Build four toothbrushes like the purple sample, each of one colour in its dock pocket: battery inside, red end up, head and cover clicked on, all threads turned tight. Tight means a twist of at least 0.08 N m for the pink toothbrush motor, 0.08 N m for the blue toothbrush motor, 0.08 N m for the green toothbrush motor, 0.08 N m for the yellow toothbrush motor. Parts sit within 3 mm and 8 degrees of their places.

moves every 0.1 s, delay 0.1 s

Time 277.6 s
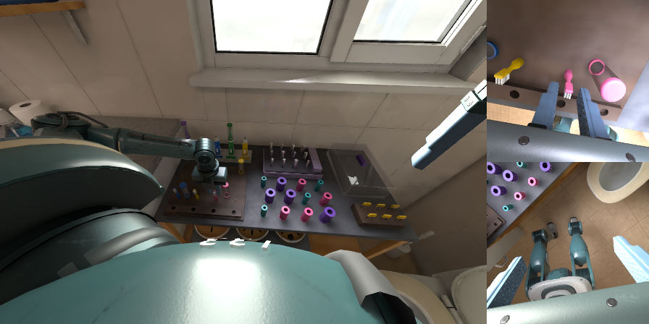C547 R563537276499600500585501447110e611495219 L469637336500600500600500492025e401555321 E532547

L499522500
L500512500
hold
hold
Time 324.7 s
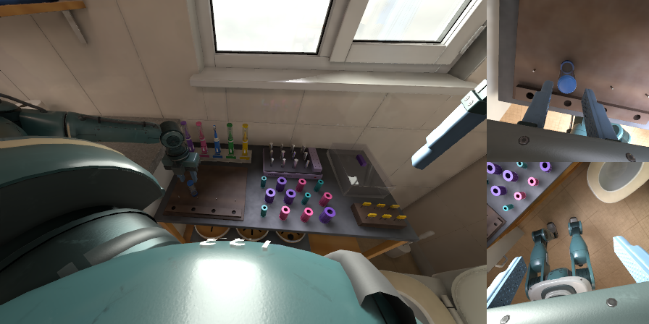C547 R563537276499600500585501447110e611495219 L446626344500600500600500492037e388539309 E532547

hold
hold
hold
L500510500
L499520500
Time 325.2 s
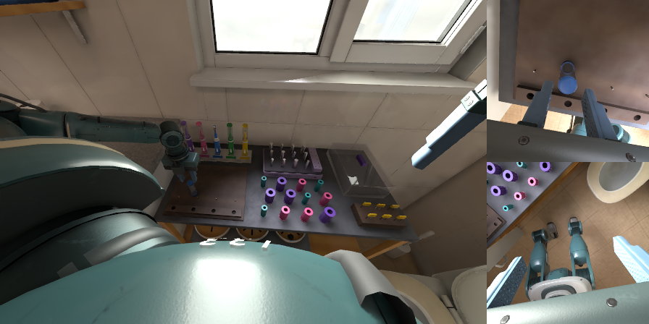C547 R563537276499600500585501447110e611495219 L446626344500600500600500492037e387539309 E532547

L499526500
L500526500
L500521500
L500515500
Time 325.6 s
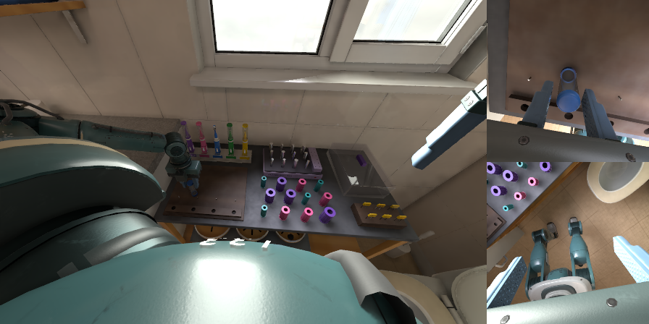C547 R563537276499600500585501447110e611495219 L445637344500600500600500492037e389543311 E532547

L500508499
hold
L500500500
hold
L500499501500500500484
hold
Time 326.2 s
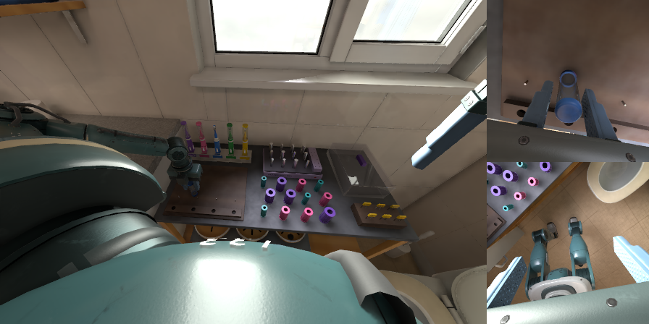C547 R563537276499600500585501447110e611495219 L445640344500600500600500492037e390545312 E532547

L500500500
hold
L500498500
L501486503
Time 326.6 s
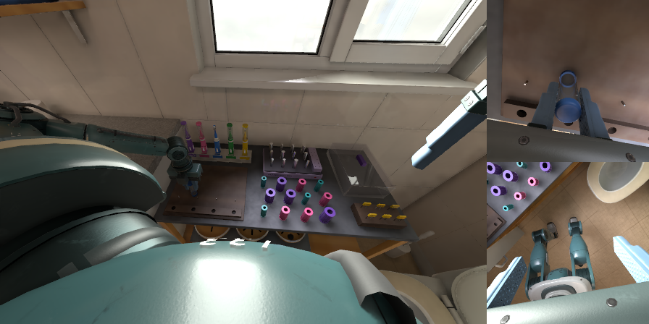C547 R563537276499600500585501447110e611495219 L445639344500600500600500492025e390545312 E532547

L503472508
L507466519
L510466530
L512466537
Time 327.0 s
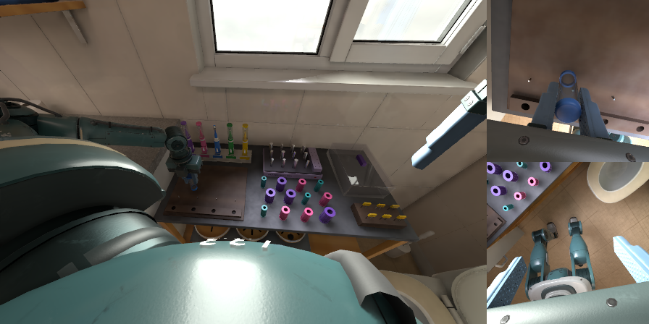C547 R563537276499600501585501447110e611495219 L447630348500600500600500492025e390543312 E532547

L512466538e513504516
L512466537
L512466538
L512468536
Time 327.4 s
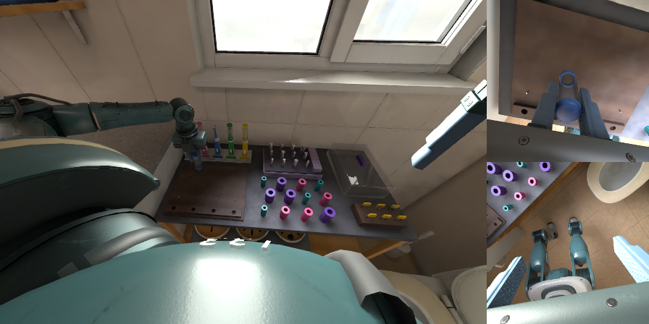C547 R563537276499600501585501447110e611495219 L452615364500600500600500492025e395545318 E532547

L512467537
L512467537
L512467537
L512468538
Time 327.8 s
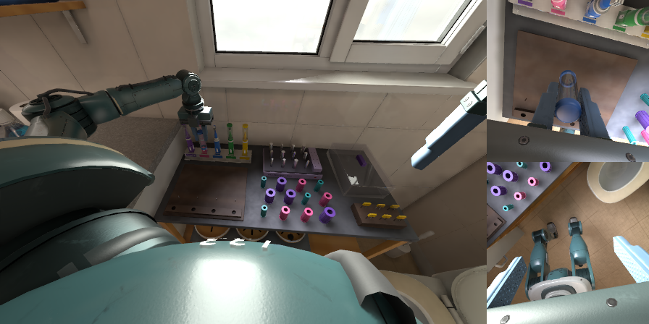C547 R563537276499600500585501447110e611495219 L457601379500600500600500492025e405547326 E532547

L513471539
L513481540
L512492539
L509503530
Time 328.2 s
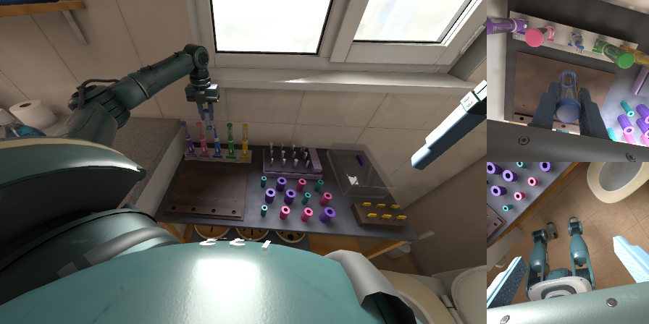C547 R563537276499600501585501447110e611495219 L463589396500600499600500492025e420546336 E532547

L505510518
L501509508
L500505503
hold
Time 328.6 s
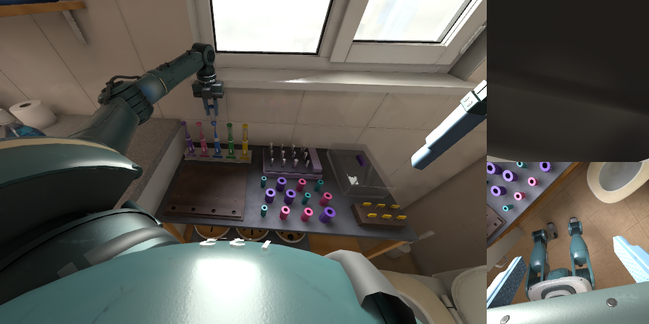C547 R563537276499600500585501447110e611495219 L465591405500600500600500492025e431546339 E532547

hold
L500502499
L500504499
L500509499
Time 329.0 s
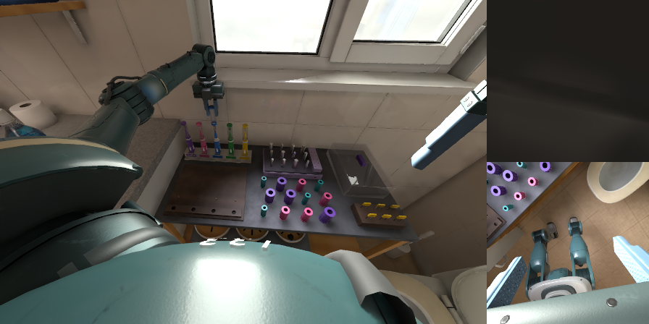C547 R563537276499600500585501447110e611495219 L465592405500600500600500492025e431546339 E532547

L500514500
L499521500
L500525501
L500526501e501507499
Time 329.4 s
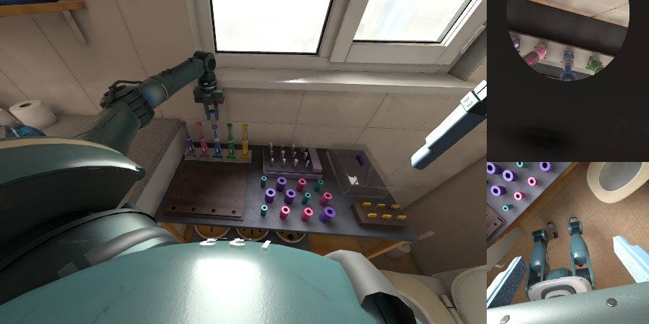C547 R563537276499600500585501447110e611495219 L465598405500600500600500492025e430548339 E532547

L500525501e501506499
L500522500
L500519500
L500513500
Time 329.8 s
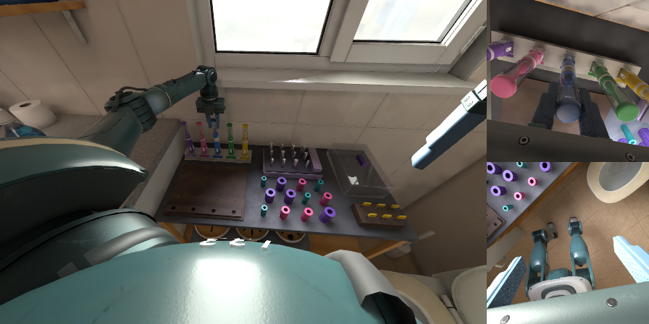C547 R563537276499600500585501447110e611495219 L465609405500600500600500492025e431552338 E532547

L500509500
hold
hold
hold
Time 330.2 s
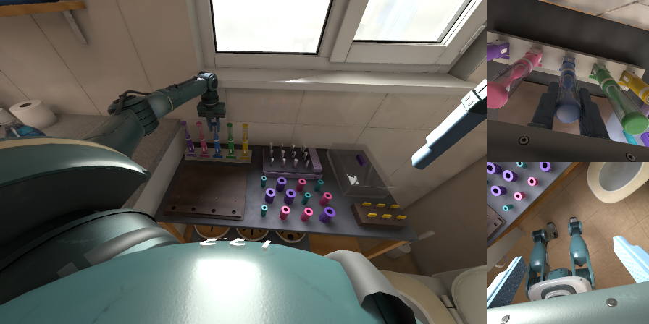C547 R563537276499600501585501447110e611495219 L465612405500600500600500492025e432553339 E532547

hold
L499507500500500500490
L499512500
L499516500
L500519500
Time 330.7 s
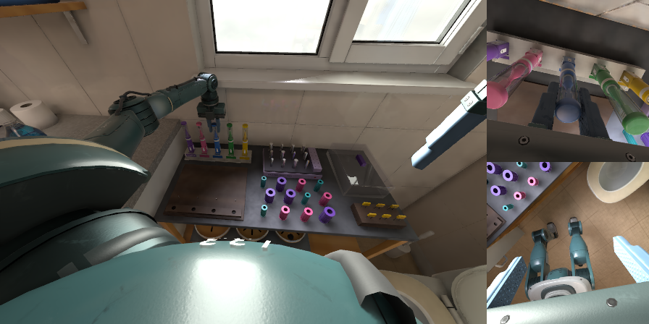C547 R563537276499600501585501447110e611495220 L465612406500600500600500492025e432553339 E532547

L499520500
L499520500
hold
L499520500
L499519500499501501527
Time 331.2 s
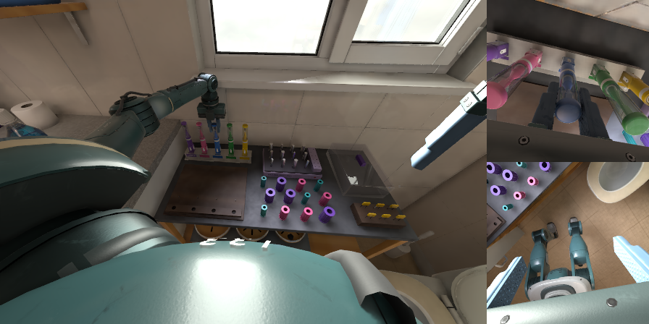C547 R563537276499600501585501447110e611495220 L465612406500600501600500492025e432554340 E532547

L499511500
L499499500499500500500
L501472500
L501460495
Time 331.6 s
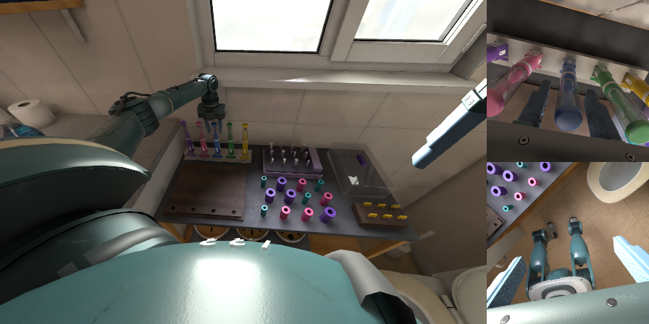C547 R563537276499600500585501447110e611495218 L465612405500600500600500492048e432554338 E532547

L499458485
L498460474
L497462464e466487488
L497464459e467485487
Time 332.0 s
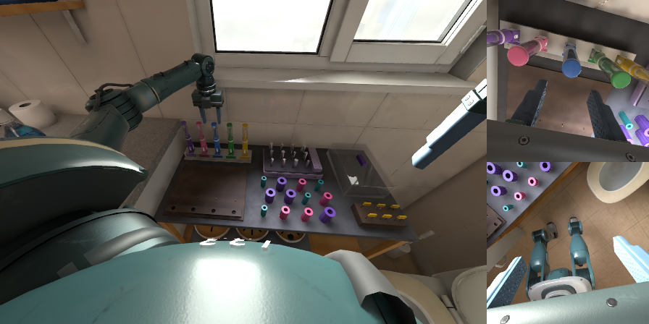C547 R563537276499600500585501447110e611495219 L465595397500600501600500492052e424549336 E532547

L497467458
L497470460
L498474466
L498481475
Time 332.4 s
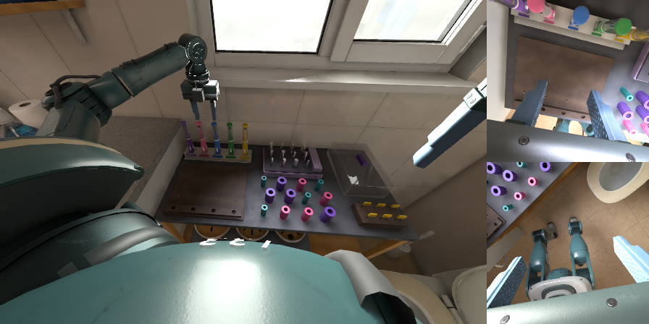C547 R563536276499600500585501447110e611495219 L463581380500600501600500492052e411543331 E532547

L499490486
hold
hold
hold
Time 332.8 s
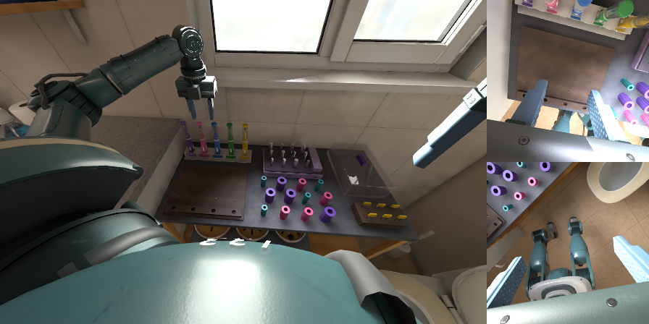C547 R563536276499600500585501447110e611495219 L463577375500600501600500492052e407542329 E532547

L501500500
hold
hold
hold
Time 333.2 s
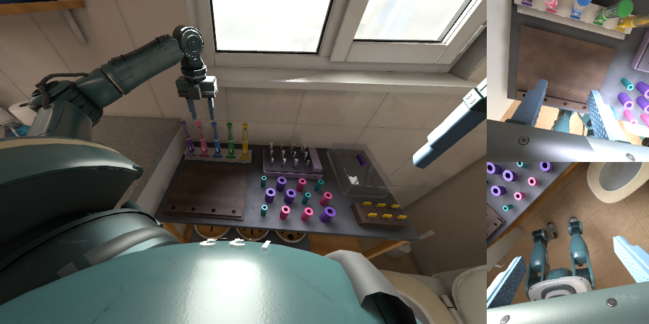C547 R563536276499600500585501447110e611495219 L463577375500600500600500492052e407542329 E532547

hold
hold
hold
hold
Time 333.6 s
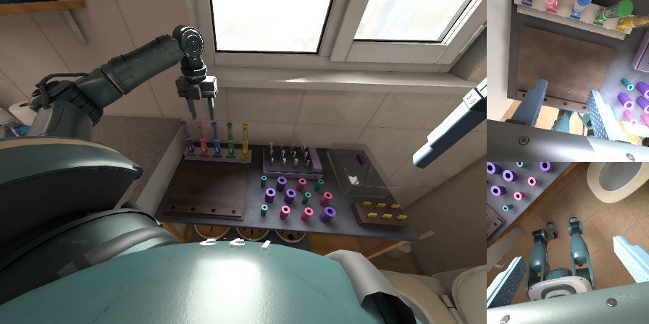C547 R563536276499600500585501447110e611495219 L463577375500600500600500492052e407542329 E532547

hold
hold
hold
hold
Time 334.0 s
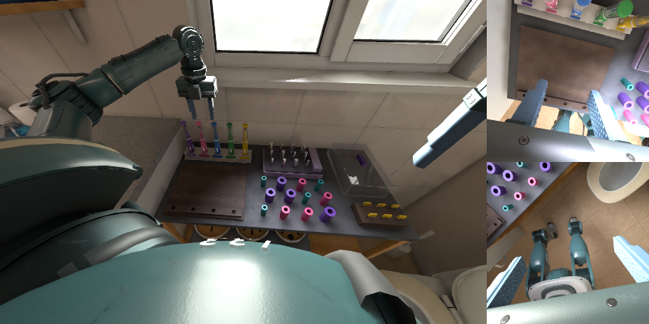C547 R563536276499600500585501447110e611495219 L463577375500600500600500492052e407542329 E532547

done
